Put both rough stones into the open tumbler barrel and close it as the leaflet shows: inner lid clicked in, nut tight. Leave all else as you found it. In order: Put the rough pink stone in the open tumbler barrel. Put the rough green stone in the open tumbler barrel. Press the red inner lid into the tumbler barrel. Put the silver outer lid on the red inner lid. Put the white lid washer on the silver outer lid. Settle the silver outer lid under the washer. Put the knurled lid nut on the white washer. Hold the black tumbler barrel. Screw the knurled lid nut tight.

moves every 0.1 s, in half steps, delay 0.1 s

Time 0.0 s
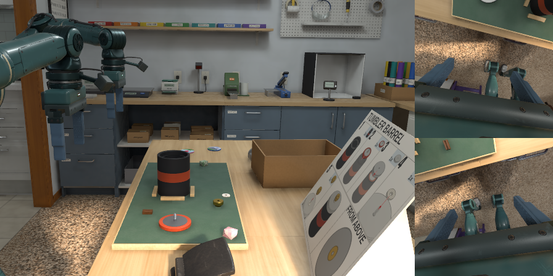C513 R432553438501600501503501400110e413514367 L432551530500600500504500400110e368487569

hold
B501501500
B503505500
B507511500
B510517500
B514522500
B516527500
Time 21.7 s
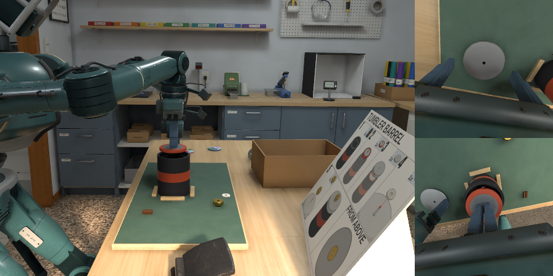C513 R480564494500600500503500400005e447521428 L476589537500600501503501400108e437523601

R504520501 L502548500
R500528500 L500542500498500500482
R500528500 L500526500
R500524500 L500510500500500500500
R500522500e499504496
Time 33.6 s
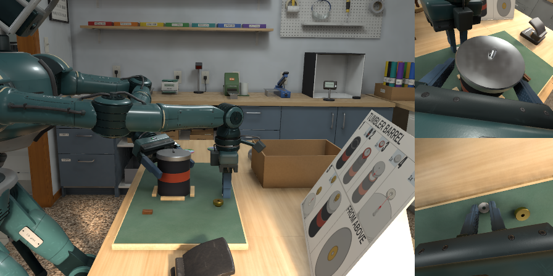C513 R516597490500600500503500400021e450537454 L480581491566543438431500427108e438538599

R490446500
R472420504
R454414506
R445408506e498452444
R441408507e496450454
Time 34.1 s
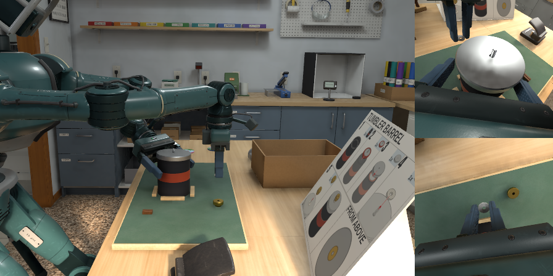C513 R509580490501600500503500400021e450531445 L480581491566543438431500427108e438538599

R437410508
R430418509
R420432509
R411450511
R420472511
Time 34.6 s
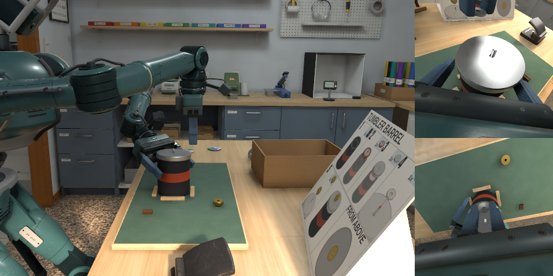C513 R488559493501600500503500400021e448519431 L480581491566543438431500427108e438538598

R441488509
R468498505
hold
hold
hold
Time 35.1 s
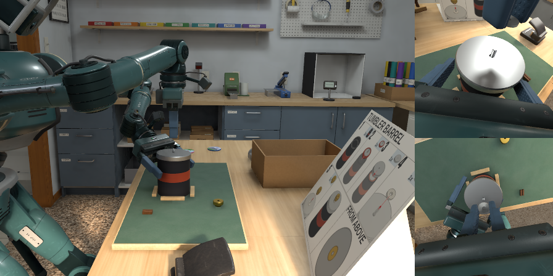C513 R480557494500600500503500400021e447519428 L480581491566543438431500427108e438538598

hold
R500518502
R498534502
R498540500
R500534500
R502526500
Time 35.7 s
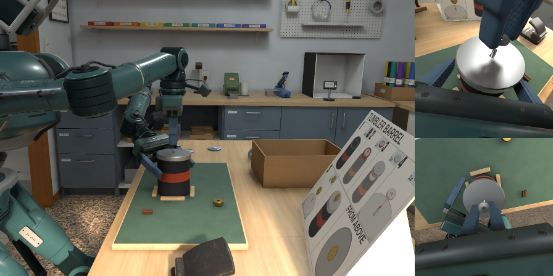C513 R480564494500600500503500400021e447522428 L480581491566543438431500427108e438538598

R500522500
R500520500
R500518500
hold
R500506500
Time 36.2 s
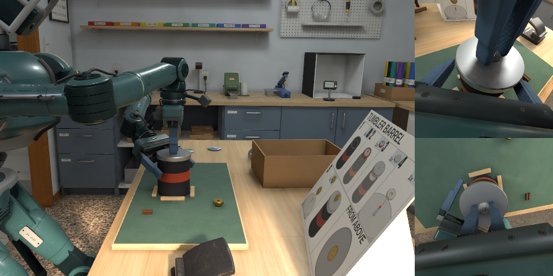C513 R480568494500600500503500400021e447524427 L480581491566543438431501427108e438538598

hold
hold
R500510500
R500512500
R500516500
R500514500
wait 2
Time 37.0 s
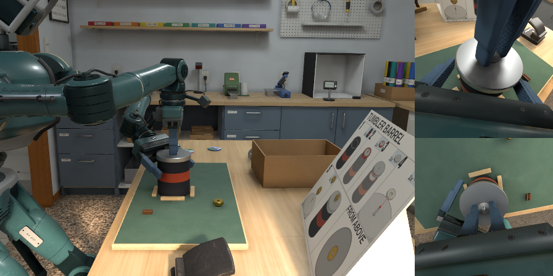C513 R480569494501600500503500400021e447524427 L480581491566543438431501427108e438538598

R500508500500500502510
R500500500500500502509
R500486500
R502472498500498500510
R517458487500494500500
R536456475500490500500
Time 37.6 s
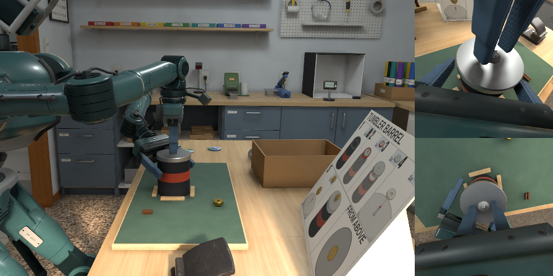C513 R480566494500600500504500400031e447523427 L480581491566543438431500427108e438538598

R558466462500488500500
R568486452500484500500
R568520452500480500500
R561550456500478500500
R553572463500480500500
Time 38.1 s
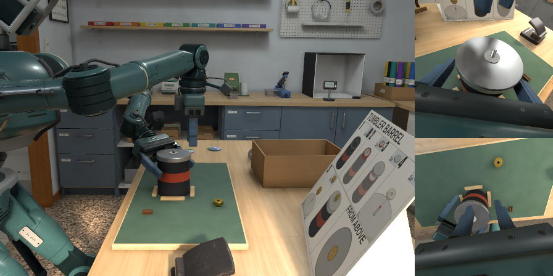C513 R494561484500600501517501401040e447521428 L480581491566543438431500427108e438538598

R547580465500482498500
R544580469498482498500
R541574470498484498500
R534562477500486500500
R524544483500490500500
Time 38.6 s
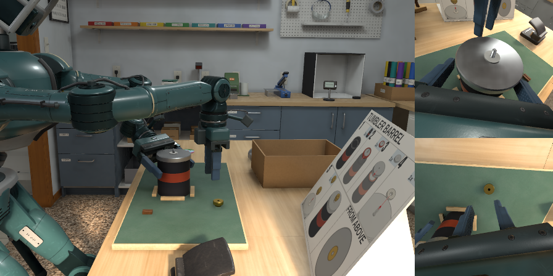C513 R508582474500600500534500406040e448531430 L480581491566543438431500427108e438538598

R512522492
R505506497
R500500500
hold
R500504500
R500520500
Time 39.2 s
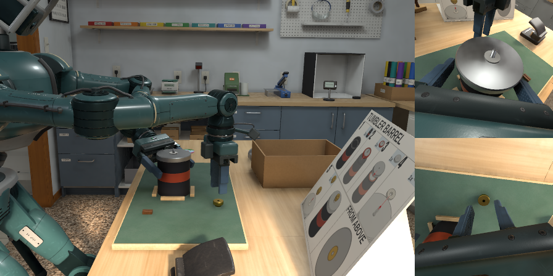C513 R510586473500600500537500407040e448532431 L480581491566543438431500427108e438538598

R500540500
R500548500
R500542500
R500526500
hold
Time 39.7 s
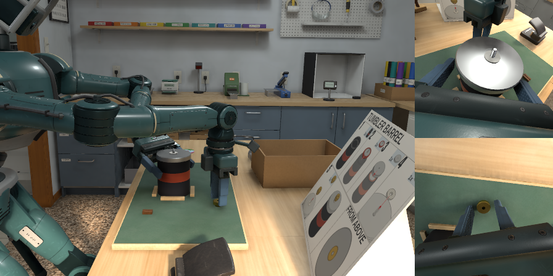C513 R510595473500600500537500407040e448536431 L480581491566543438431500427108e438538598

hold
R500498502500500500480
hold
hold
R500500500
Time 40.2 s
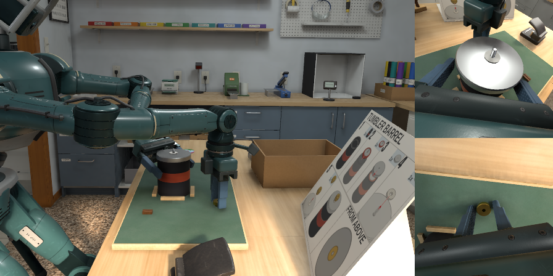C513 R510596473500600500537500407029e448537431 L480581491566543438431500427108e438538598

hold
hold
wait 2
R498472502500498500500
R490444506500494500500
R478420516500486498500
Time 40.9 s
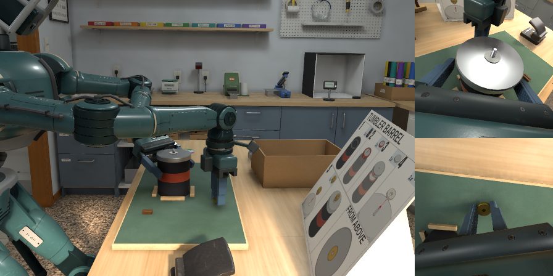C513 R510592473500600500538500407024e448536431 L480581491566543438431500427108e438538598

R463414527500480500500
R454408533500476502500
R449410536500474502500
R447412537500472500500
R444418539500472500500
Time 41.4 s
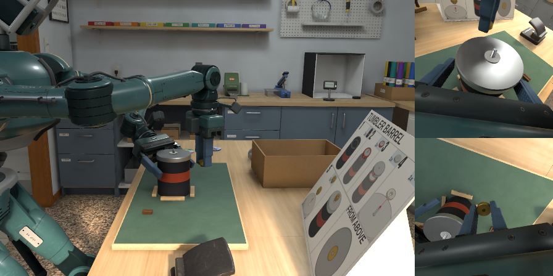C513 R499570481501600500556499417024e447526427 L480581491566543438431500427108e438538598

R434434547502474502500
R427454551500476502500
R434474547500482500500
R449488536500488500500
R473498519502494502500
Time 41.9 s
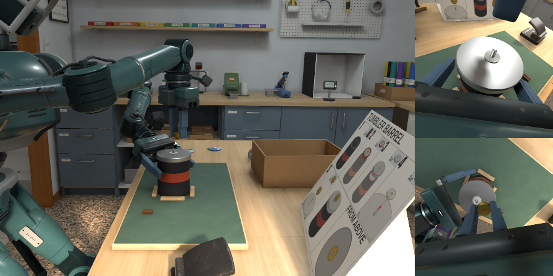C513 R481556493501600500572499431024e447519428 L480581491566543438431500427108e438538598

hold
R500502502
hold
R500500500
hold
R500508500 L498500498500500500492
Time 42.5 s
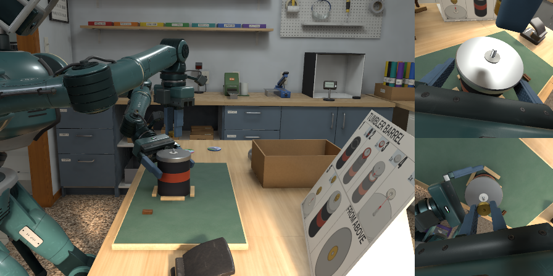C513 R480557494500600500573500431024e447519429 L480581491566543438431500427108e438538598

R500524502 L497500495
R500536502 L495500495
R500536500
R502530500
R500520500
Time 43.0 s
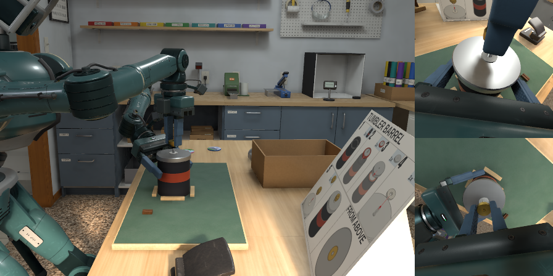C513 R480564494500600500573500431024e447523428 L480581491566543438431500427100e438538598

R500514500 L500500500500500500481
R500512500
R500510500
R500506500
hold
L498500500500500500492
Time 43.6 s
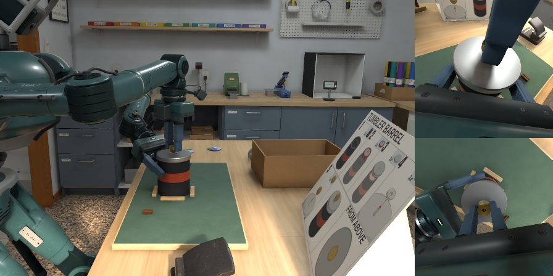C513 R480566494500600500573500431024e447524428 L480581491566543438431501427088e438538598

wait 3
R500506500500526500500
R500506500500554500500
R500506500500582500500
R500506500498600500500
R500506500498608500500e500492502
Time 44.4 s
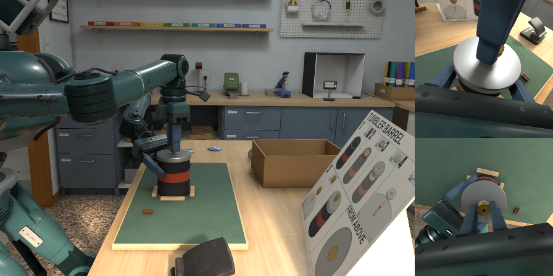C513 R480566494500600500537500407024e447524428 L480581491566543438431501427088e438538598

R500506500500612500500
R500506500500612500500
R500506500498612500500
R500506500498612500500
R500506500500610500500
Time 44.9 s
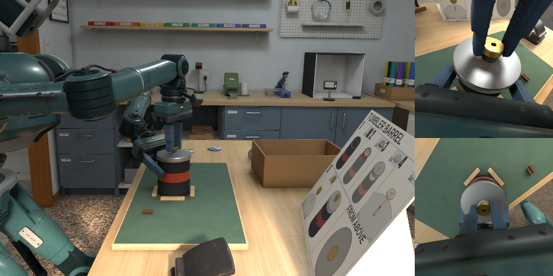C513 R480566494500600500443500418024e447522427 L480581491566543438432501427088e438539598

R500506500500610500500
R500506500498610500500
R500506500498612500500
R500506500500612500500
R502506500500612500500
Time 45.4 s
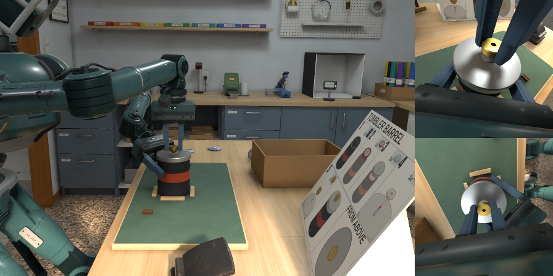C513 R480567494500600500401500513024e447521427 L480581491566543438432501427088e438539598

R502506500498610500500
R502506500498610500500
R502506500500610500500e498490498
R502506500500610500500
R502506500498612500500
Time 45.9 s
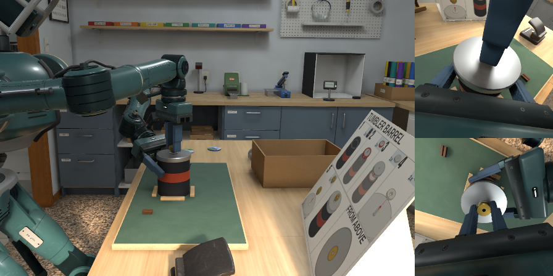C513 R480567494500600501447499585024e447520427 L480581491566543438432501427088e438538598

R502506500498612500500
R502506500498612500500
R502506500498612500500
R502506498498610500500
R502506498498610500500
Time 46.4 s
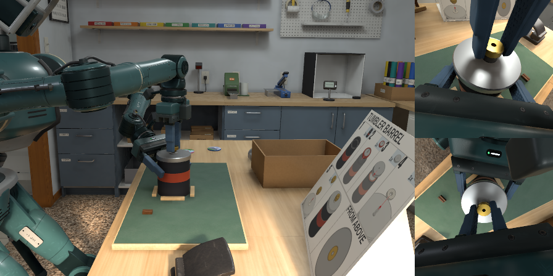C513 R480567494500600500543500590024e447518427 L480581491566543438432500427088e438538598

R502506498498612500500
R502506498498612500500
R502506498498610500500
R500506498498594500500
R500506498498570500510
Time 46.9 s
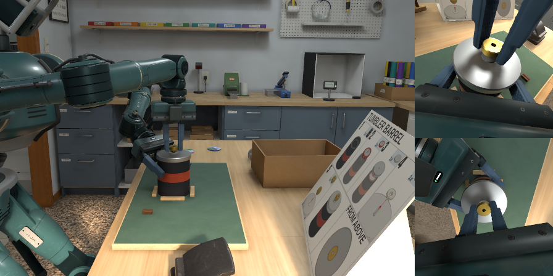C513 R480567494500600501599500516024e446517427 L480581491566543438432501427088e438538598

R500506498500516500500
R500502500500462500500
R500498500500420500500
R500498502500400500500
R500500500500392500500
